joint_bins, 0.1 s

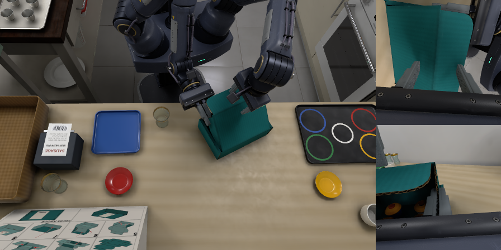R joints -60 55 -45 130 16 -62 14, 530 -57 114, 98 13 -15, 13 -99 -2, 2. L joints -15 48 18 56 -22 98 -48, 520 40 184, -21 -5 -98, -96 -15 22, 67. Torso joints 480. Base. Camera 834 -274 875, -37 17 -91, 32 94 5

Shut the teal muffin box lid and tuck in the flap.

128 128 128 128 128 128 128 0 129 129 128 128 129 128 128 163 128 128 128 128
